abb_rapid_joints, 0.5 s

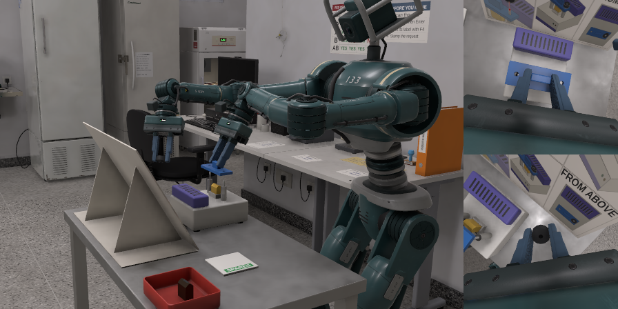R joints 82 20 -71 55 -91 77 -36, 641 -87 159, 16 40 -90, 93 -37 1, 26. L joints 86 15 -85 101 -124 99 98, 499 22 167, 49 14 -86, 28 -96 1, 31. Torso joints 428. Base. Camera 820 1393 503, -25 -94 -22, -97 25 1
T_ROB_R: MoveAbsJ [82.0,19.6,-71.4,54.9,-90.8,77.4,-36.0], vmax, fine, tool0;
T_ROB_R: g_MoveTo 26.3;
T_ROB_L: MoveAbsJ [86.0,15.0,-85.2,101.0,-123.7,99.5,98.1], vmax, fine, tool0;
T_ROB_L: g_MoveTo 30.9;
Set_torso [427.9];
Set_base [0.0,0.0,0.0];

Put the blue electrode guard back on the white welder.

T_ROB_R: MoveAbsJ [82.1,19.7,-71.4,55.0,-90.8,77.5,-36.0], vmax, fine, tool0;
T_ROB_R: g_MoveTo 18.4;
T_ROB_L: MoveAbsJ [85.7,14.8,-85.6,101.0,-124.1,99.0,98.3], vmax, fine, tool0;
T_ROB_L: g_MoveTo 0.0;
Set_torso [426.6];
